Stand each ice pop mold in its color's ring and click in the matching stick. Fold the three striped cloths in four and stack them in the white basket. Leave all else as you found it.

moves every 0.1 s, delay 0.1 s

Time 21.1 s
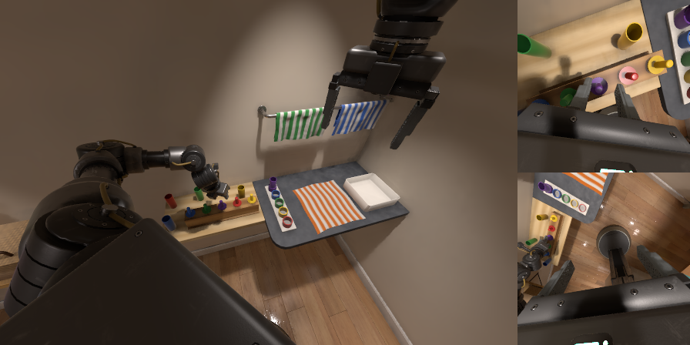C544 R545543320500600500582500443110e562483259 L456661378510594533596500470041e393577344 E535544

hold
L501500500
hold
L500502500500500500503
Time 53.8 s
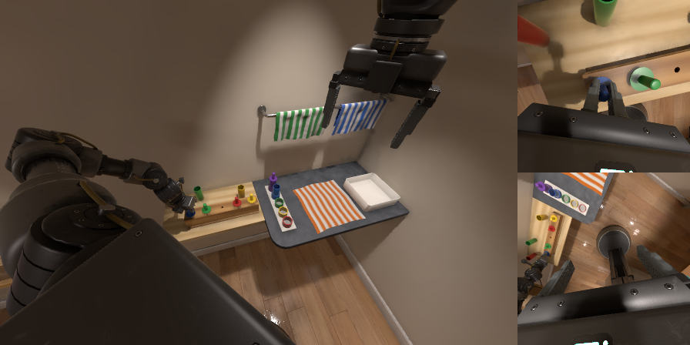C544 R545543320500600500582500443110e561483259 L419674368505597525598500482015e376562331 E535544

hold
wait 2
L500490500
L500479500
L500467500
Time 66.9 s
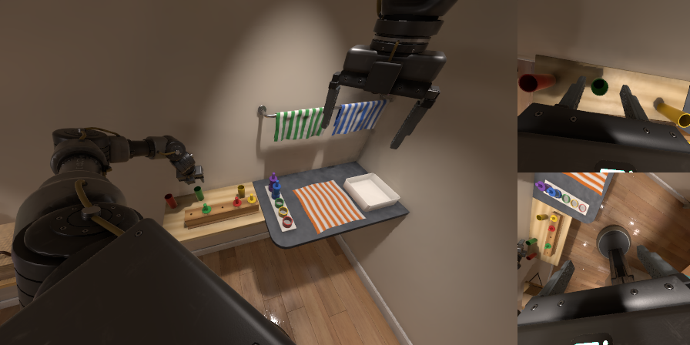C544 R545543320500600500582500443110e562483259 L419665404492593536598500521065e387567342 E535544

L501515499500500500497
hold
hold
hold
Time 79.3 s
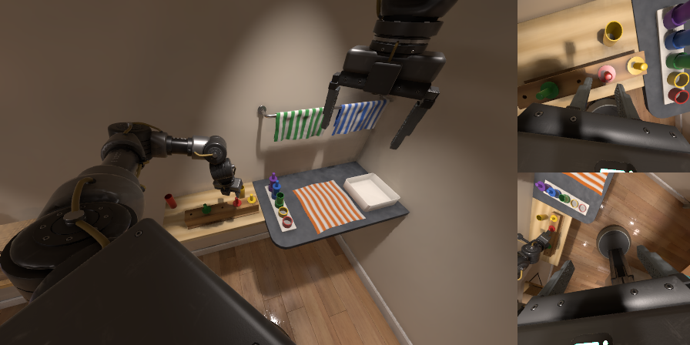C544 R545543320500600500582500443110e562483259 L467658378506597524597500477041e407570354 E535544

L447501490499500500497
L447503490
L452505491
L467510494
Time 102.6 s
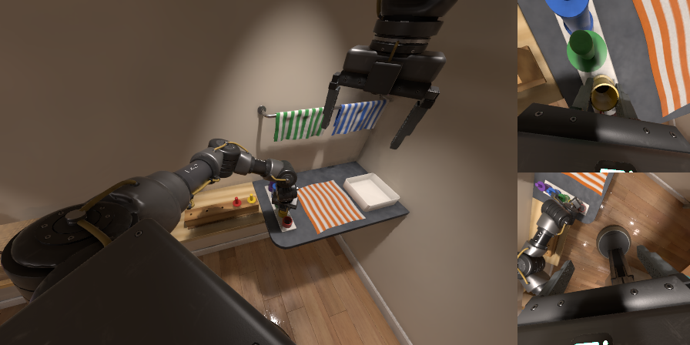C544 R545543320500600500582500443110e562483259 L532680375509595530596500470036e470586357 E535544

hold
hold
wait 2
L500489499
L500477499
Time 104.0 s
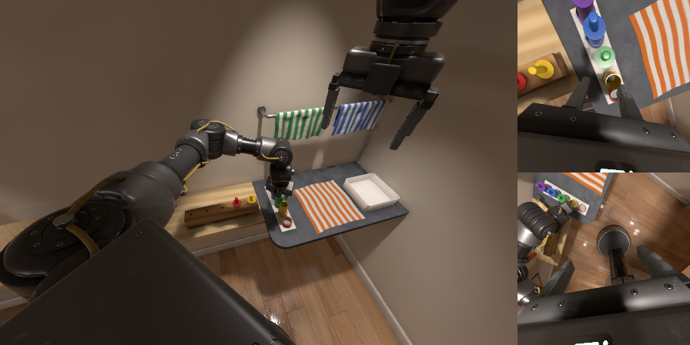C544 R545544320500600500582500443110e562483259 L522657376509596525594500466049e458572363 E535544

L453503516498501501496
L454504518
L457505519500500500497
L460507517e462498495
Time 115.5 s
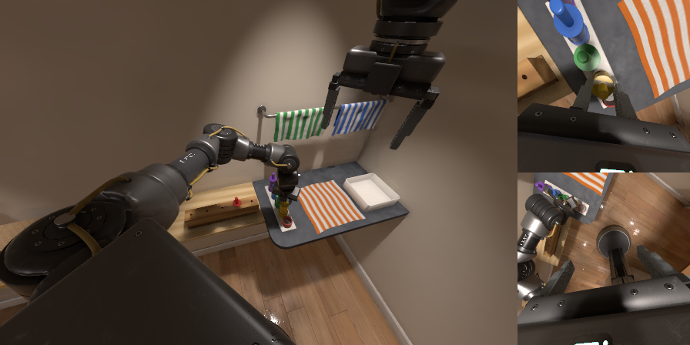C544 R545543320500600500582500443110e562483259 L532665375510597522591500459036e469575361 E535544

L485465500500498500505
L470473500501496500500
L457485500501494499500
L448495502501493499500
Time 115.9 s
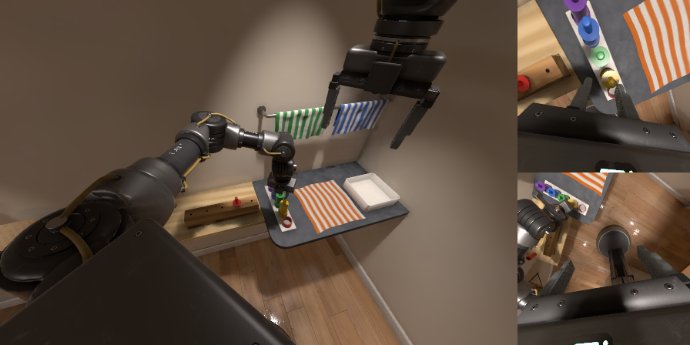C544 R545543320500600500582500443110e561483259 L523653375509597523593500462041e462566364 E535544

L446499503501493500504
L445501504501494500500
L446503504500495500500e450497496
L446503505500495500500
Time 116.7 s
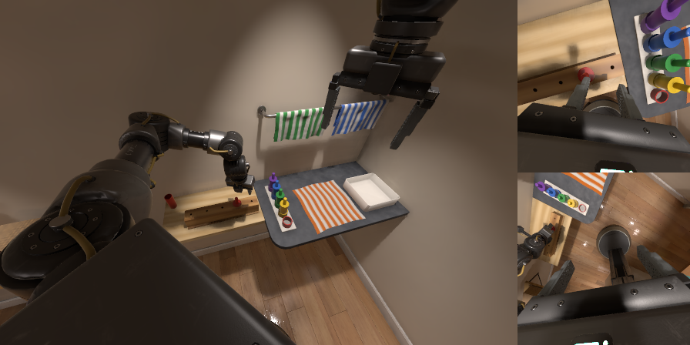C544 R545543320500600500582500443110e562483259 L481653379506596527597500477048e422565361 E535544

L446503505500495500504
L446503506500495500500
L446502506500495500500
L445502506501494501500
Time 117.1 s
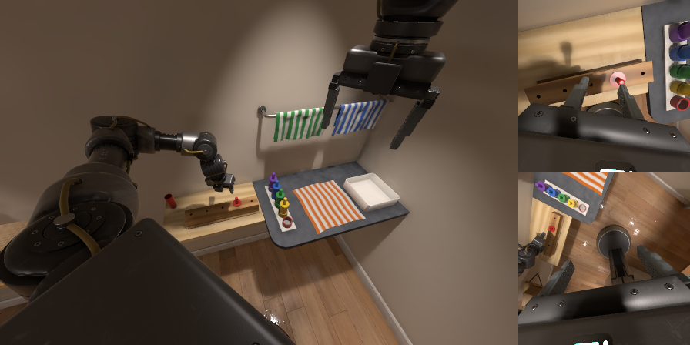C544 R545543320500600500582500443110e562483259 L459655381505596527599500484052e403564353 E535544

L446502506501494500503
L445503505501495500500
L445502505501495500500
L446502505501495500500
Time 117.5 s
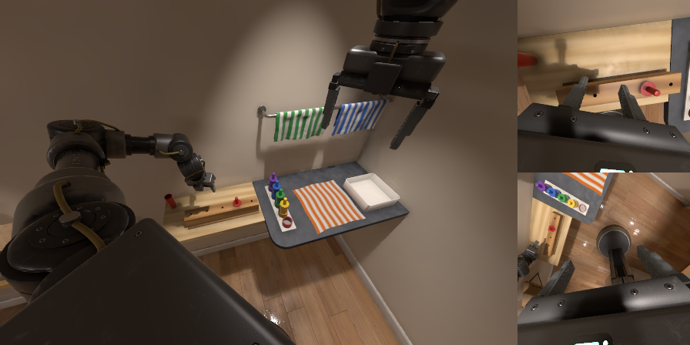C544 R545543320500600500582500443110e562483259 L437656384503596528600500492055e387562343 E535544

L446502506501495500504
L446502506501495500500
L446502506500495500500
L445502505500495500500
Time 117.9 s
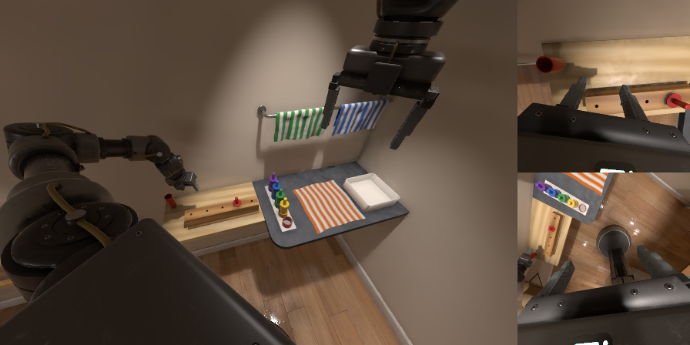C544 R545543320500600500582500443110e562483259 L416657387500596530600500499059e377558332 E535544

L445502505501495500503
L447503505501495500500
Re500500499 L449506505501495500500e491499487
L462517504501496500500
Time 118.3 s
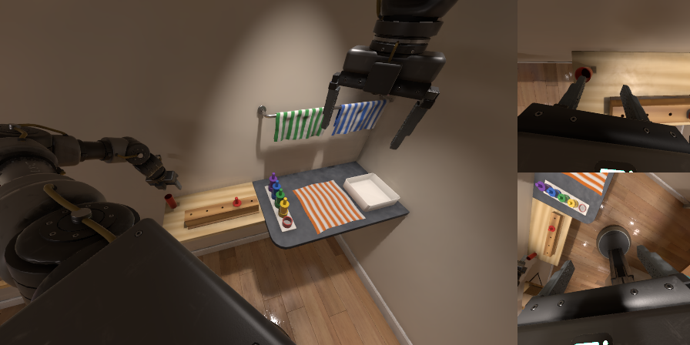C544 R545543320500600500582500443110e562483259 L394658389499595530600500505062e371555325 E535544

L475527503
L489530501
L496526500
L501515499
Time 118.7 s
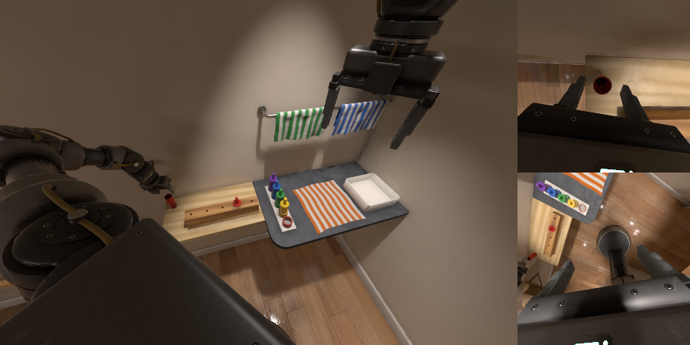C544 R545543320500600500582500443110e562483259 L385668390498595531600499508062e372557326 E535544

hold
hold
L500499499500499500500
hold
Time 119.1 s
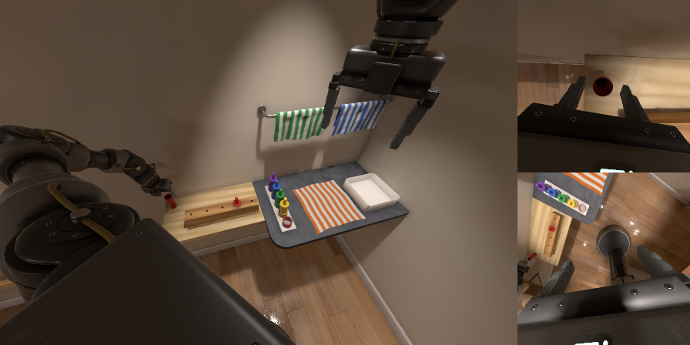C544 R545543320500600500582500443110e562483259 L385671390498595531600500508062e373558328 E535544

hold
hold
L500504500
L500509500500500500503
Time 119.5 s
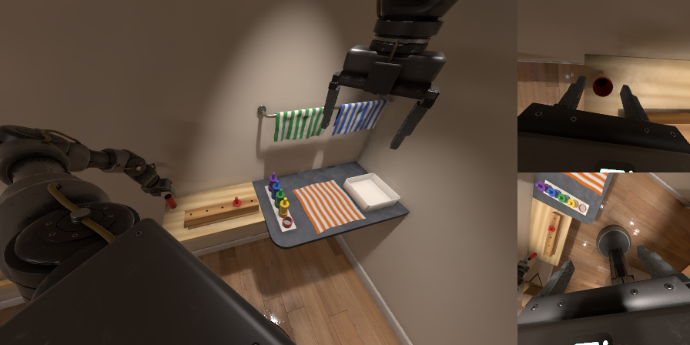C544 R545543320500600500582500443110e562483259 L385671390498595531600500509062e373558328 E535544

L501515500
L501519501500501501496
L501522501
L501521501
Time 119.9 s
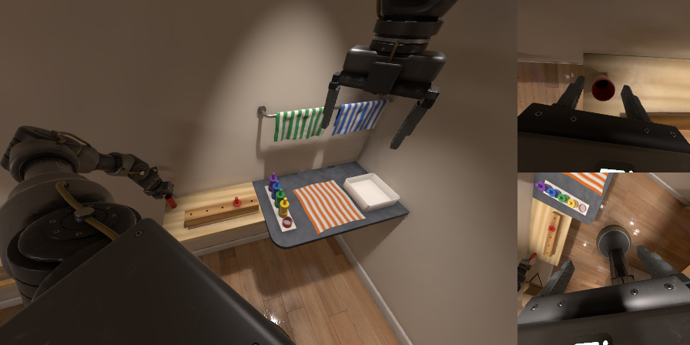C544 R545543320500600500582500443110e562483259 L385677390497595530600500508064e376561331 E535544

L500517500
L500511499
L501505499
hold
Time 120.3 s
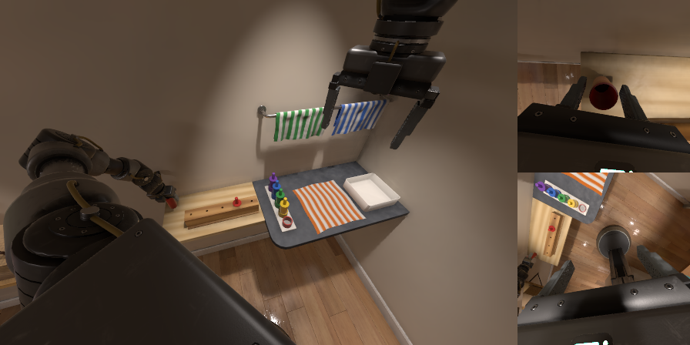C544 R545543320500600500582500443110e562483259 L385683390497595530600500508058e379565334 E535544

L500500500
hold
hold
L500499500500500500496
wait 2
L500500500500500500506
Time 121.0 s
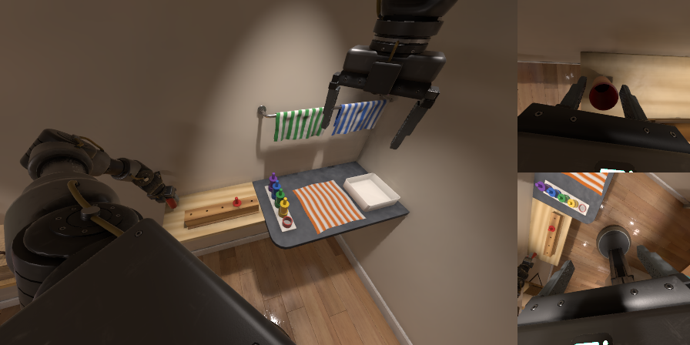C544 R545543320500600500582500443110e562483259 L385684390497595530600500508058e379565335 E535544

L500500500500500500506
L500500500500500500506
L500500500500500500506
L500499500500500500506
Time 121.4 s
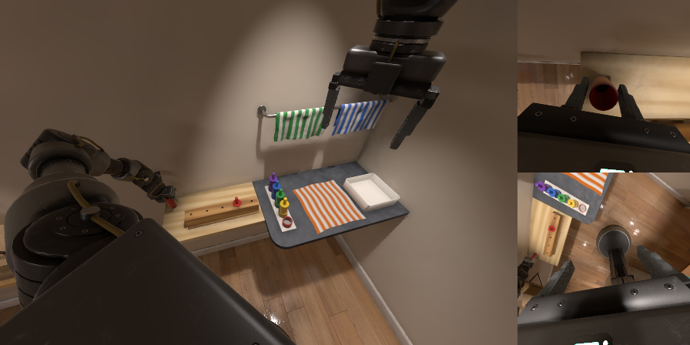C544 R545543320500600500582500443110e562483259 L385684390497595530600500508050e379565335 E535544

L501499499500500500506
L501499499500500500506
L500500500500500500506
L500500500500500500506
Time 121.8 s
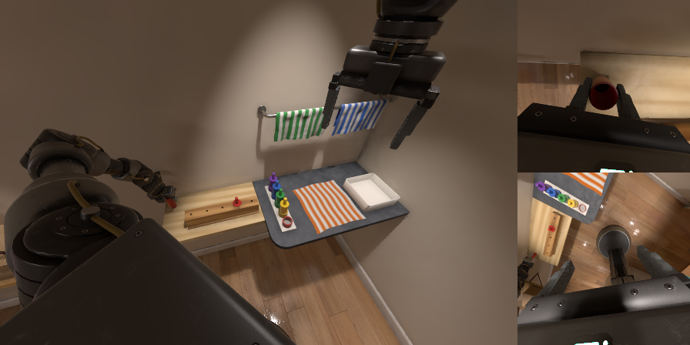C544 R545543320500600500582500443110e562483259 L385684390497595530600500508042e379565335 E535544

L500500500501500500506
L500500500501500500506
L500500500500500500506
hold
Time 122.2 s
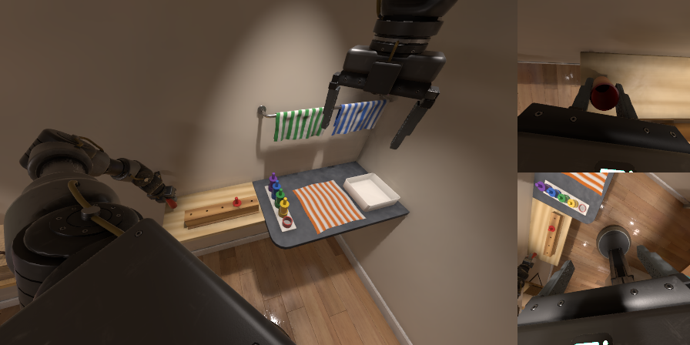C544 R545543320500600500582500443110e562483259 L385684390497595531600500508037e379565334 E535544

hold
hold
L500488500
L500475500
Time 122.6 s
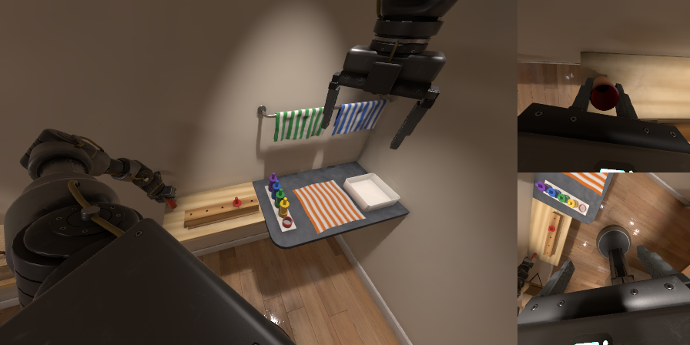C544 R545543320500600500582500443110e562483259 L385683390497595530600500508037e379565335 E535544

L500460500
L501451499
L501447499
L505450498
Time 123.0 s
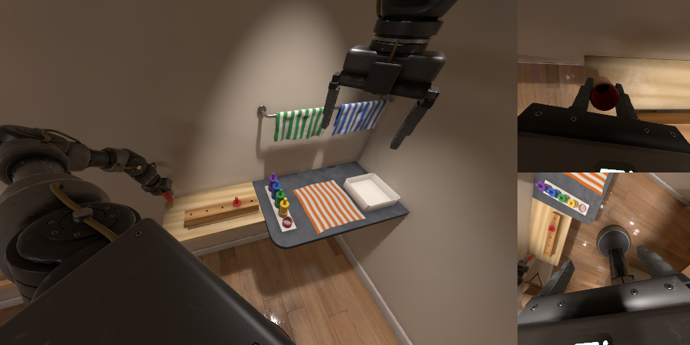C544 R545543320500600500582500443110e562483259 L385667390497595531600500508037e373558328 E535544

L516462496500503500500
L529475493500506500500
L542488489499509500500
L550496487499510500500
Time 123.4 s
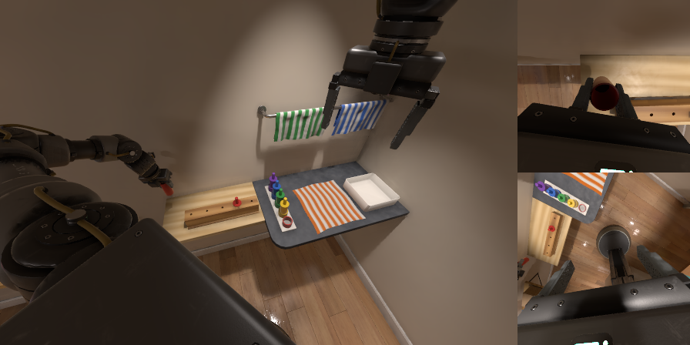C544 R545543320500600500582500443110e562483259 L393653388499595531600500503037e368553321 E535544

L554499486500510500500
L555500486500510500500
L555500486500511500500
L554501486500510500500
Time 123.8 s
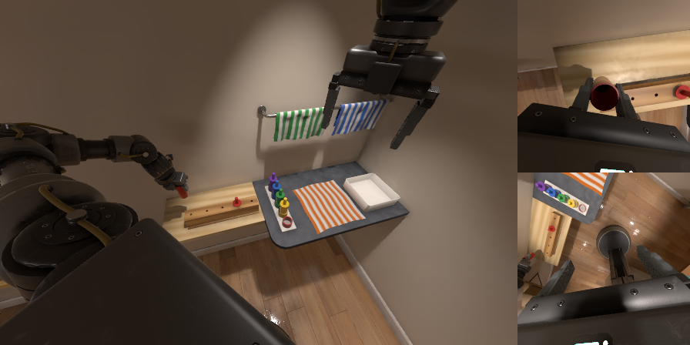C544 R545543320500600500582500443110e562483259 L414653383503595531599501489037e371555325 E535544

L554501486500508500500
L554501487499506499500
L555501488499505499500e528510530
L554501489500505500500e533508532
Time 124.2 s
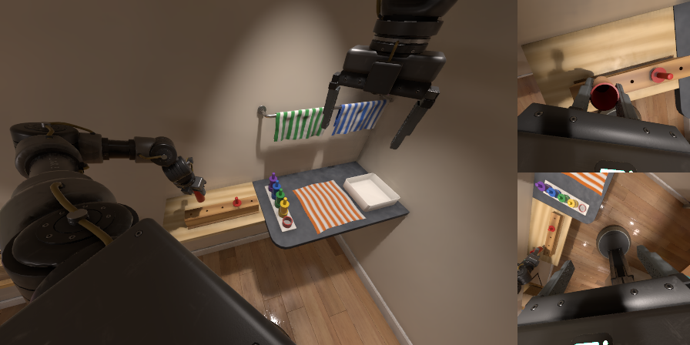C544 R545543320500600500582500443110e562483259 L435653377507595530598500478037e378559334 E535544

L554500489500505500500e538506533
L553501488500504500500e540510531
L554501488500504500500e544510531
L554502488500504500500
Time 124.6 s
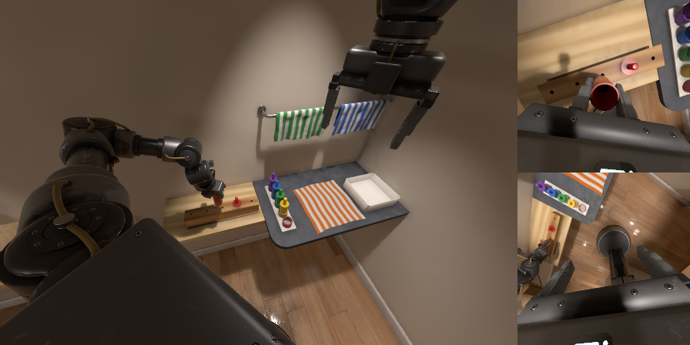C544 R545543320500600500582500443110e562483259 L456654372508595530596500472037e392562347 E535544

L554501489500505500500
L554501488500505500500
L553501488500505500500
L554501488500504500500e558505519
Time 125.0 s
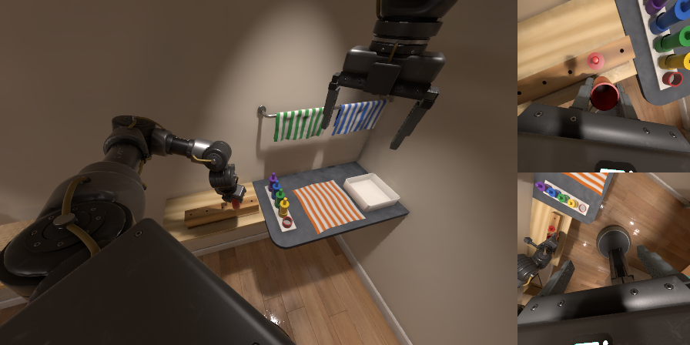C544 R545543320500600500582500443110e562483259 L478655368510595529594500466037e412566357 E535544

L554501488500504500500e559502516
L553501488500504500500
L554501488500505500500e555509506
L553501489500505500500e551520500
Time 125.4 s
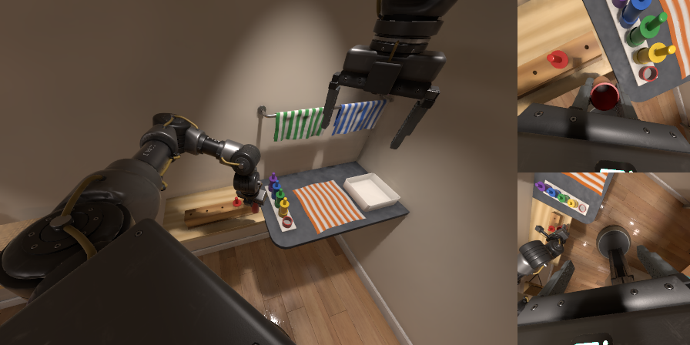C544 R545543320500600500582500443110e562483259 L499655363512595529592500461037e435568364 E535544

L554502490500504500500
L553503493500503500500e551509497
L554504498e551501496
L551508502
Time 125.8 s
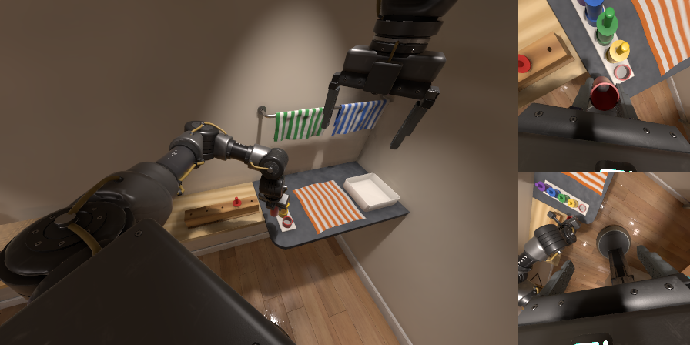C544 R545543320500600500582500443110e562483259 L521656360513595528590501456037e456573363 E535544

L540518504
L527528504
L512531502
L503526501
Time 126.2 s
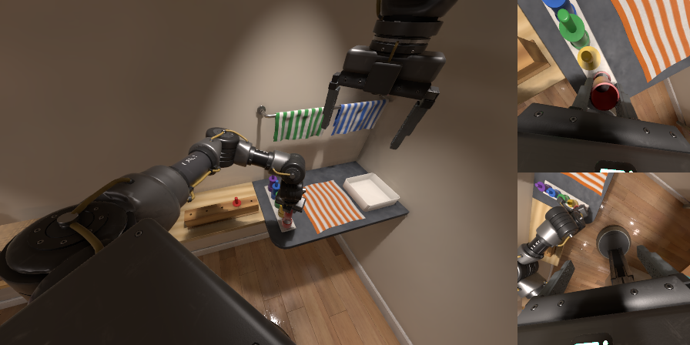C544 R545543320500600500582500443110e561483259 L535664361513595527590501456037e471577360 E535544

L498516500
hold
hold
hold
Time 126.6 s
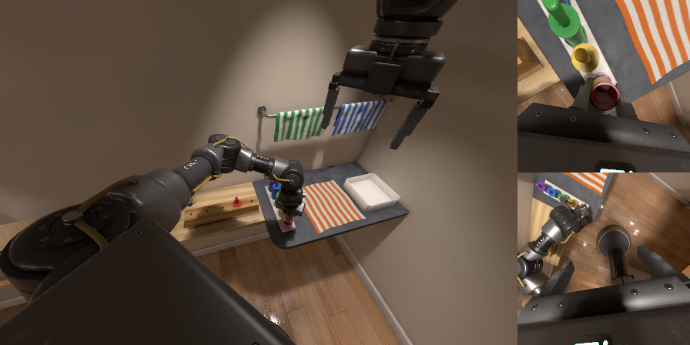C544 R545543320500600500582500443110e562483259 L535670361513595528590500456037e472582358 E535544

L500500500
L500501500
L500503500
L500504500
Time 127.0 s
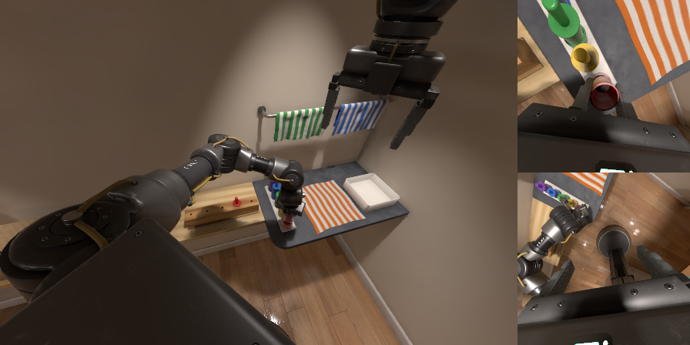C544 R545543320500600500582500443110e562483259 L535670361513595528590500456037e471582358 E535544

L500505500
L500506500
L500506500
L500506500
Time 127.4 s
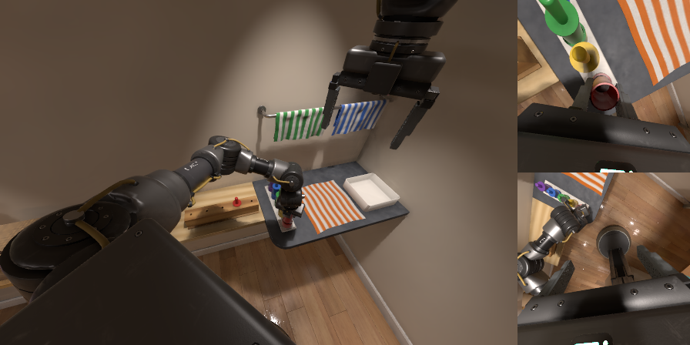C544 R545543320500600500582500443110e562483259 L535672361513595528590501456037e471584358 E535544

L500506499
L500506499
L500506500
L500506500
